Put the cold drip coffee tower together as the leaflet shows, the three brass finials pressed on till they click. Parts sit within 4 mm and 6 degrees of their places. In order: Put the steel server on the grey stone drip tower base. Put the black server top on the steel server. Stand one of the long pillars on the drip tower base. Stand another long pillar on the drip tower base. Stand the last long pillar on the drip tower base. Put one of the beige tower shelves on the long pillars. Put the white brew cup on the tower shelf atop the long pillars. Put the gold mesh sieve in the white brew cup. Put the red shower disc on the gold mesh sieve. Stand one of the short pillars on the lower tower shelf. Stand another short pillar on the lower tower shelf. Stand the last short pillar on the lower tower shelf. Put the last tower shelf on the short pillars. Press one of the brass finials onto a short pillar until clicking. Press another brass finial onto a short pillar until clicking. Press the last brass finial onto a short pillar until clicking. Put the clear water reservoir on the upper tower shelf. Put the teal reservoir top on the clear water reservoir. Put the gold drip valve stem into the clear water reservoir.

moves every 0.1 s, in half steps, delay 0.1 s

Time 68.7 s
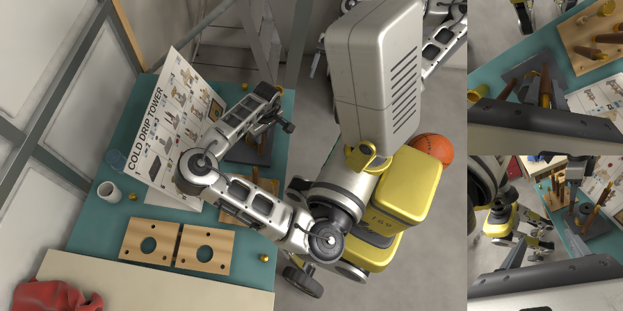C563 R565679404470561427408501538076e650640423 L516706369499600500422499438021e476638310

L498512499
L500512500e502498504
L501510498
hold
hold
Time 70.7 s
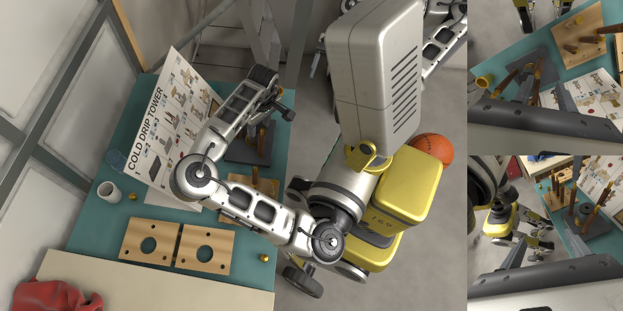C563 R565679404470561427408501538076e650639423 L512686365499600500424500435044e477630303

L430506427500492500500e474514409
L427518425498492499500e476524406
L426524424497492500500e482530402
L426528424499492502536e489534406
L427530425500490500500e496536407
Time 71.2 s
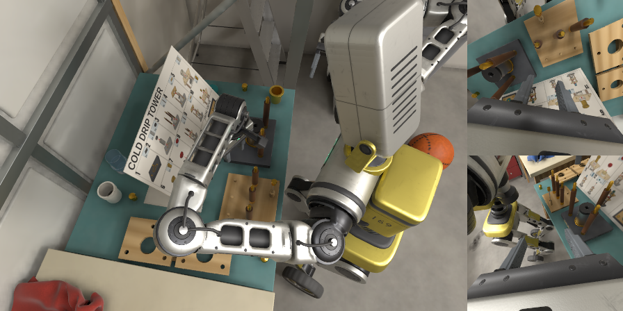C563 R565679404470561427408501538076e650639423 L492689344499600500430500429047e471634278

L427532425500490500500e504536410
L427534425499490502500e510534415
L429534426499488502500
L429536426500484500500
L429538426500482500500
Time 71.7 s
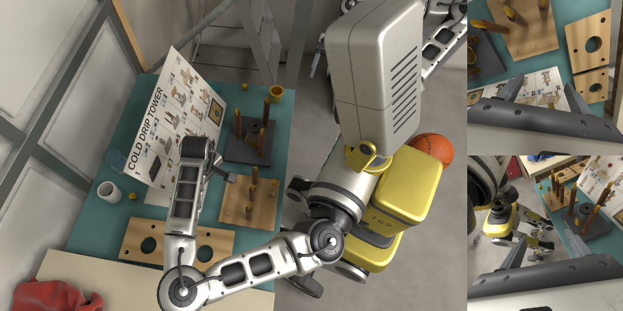C563 R565679404470561427408501538076e650640423 L472698324499600500438500422080e472644254

L430540427499480502500
L429544429497478500500
L425548436498476499500
L419548447500472500500e511514480
L411548466499470502500
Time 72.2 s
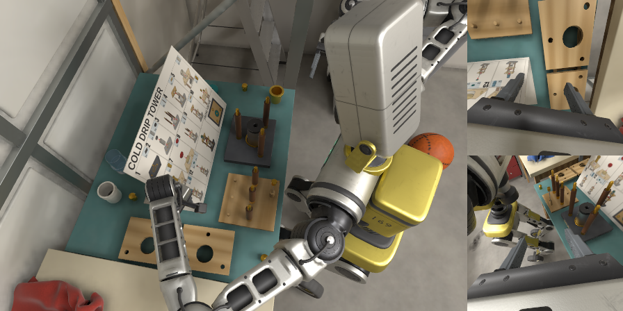C563 R565679404470561427408501538076e650640423 L452710305501600500455500411080e478654238

L407546484499470502500
L410548499500470500500
L418544508502472501500
L439540512500480503500
L461536510500486503500
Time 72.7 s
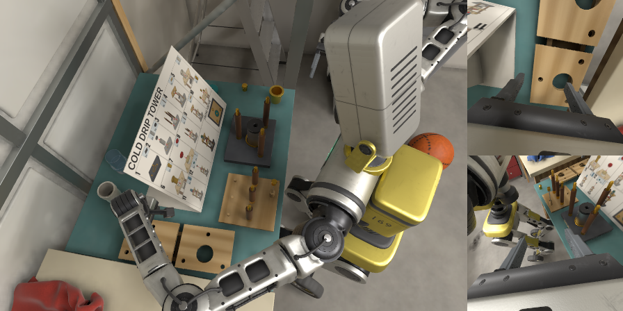C563 R565679404470561427408501538076e650640423 L429723302501600500481500402080e474656245

L481528508502492501500
L493518505
L500510503
L502506501
hold
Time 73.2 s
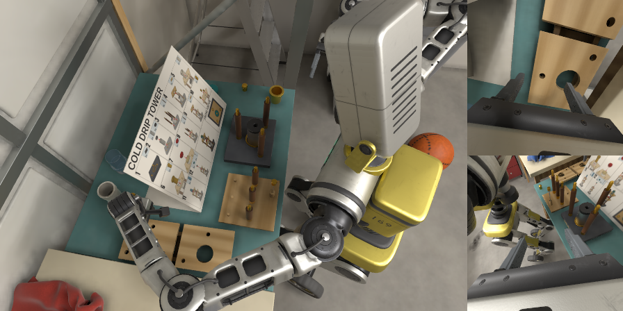C563 R565679404470561427408501538076e650640423 L425729303500600500486500401080e472659250

hold
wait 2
L499518502
L500536503
L500542503
L500534500499498502500
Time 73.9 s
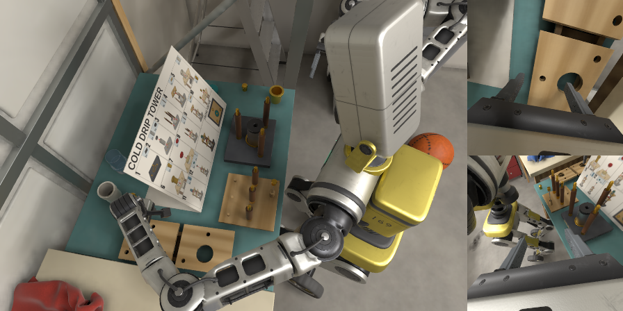C563 R565679404470561427408501538076e650640423 L426733303500600500485500401080e471660251

L500520500
L502508501500500500500
hold
L500500500500500500460
L500498500500500500460
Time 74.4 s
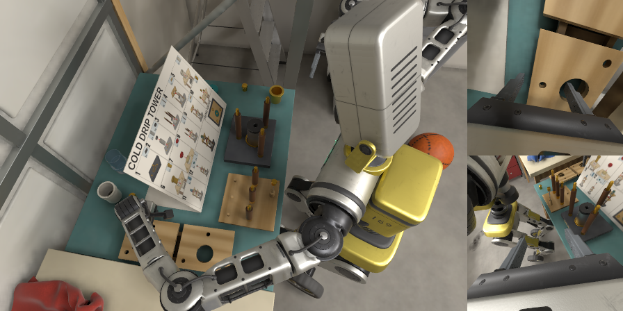C563 R565679404470561427408501538076e650640423 L426738304500600500486500401080e471662251

L500500500500500500460
L500500500500500500490
L500500500500500500490
L500500500500500500490
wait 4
L500482500
L500462500
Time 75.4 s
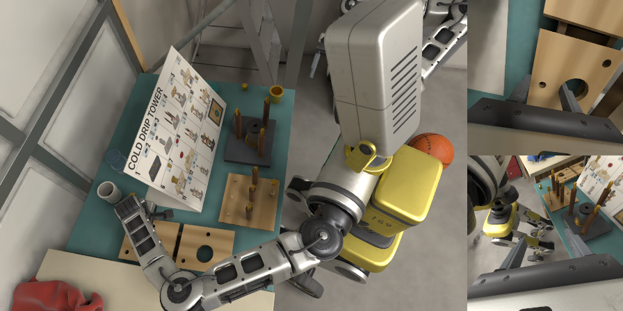C563 R565679404470561427408501538076e650640423 L426738304500600500486500401054e471662251

L499434502500496500500e505472491
Re500498500 L499412502499492502500e505464494
L502400504499492502500e506464492
L505396504498490499500e507468495
L505390507500488500500e504464501
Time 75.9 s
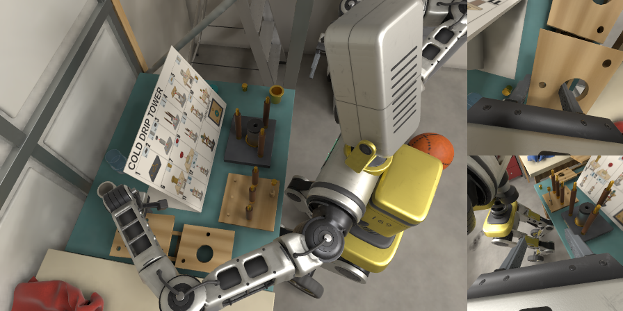C563 R565679404470561427408501538076e650639423 L426717304499600500492500400054e472655249

L508392509500488500500e505464504
L511392514500488500500e501460514
L513394519498486499500
L518396522498482499500
L521400528500480500500
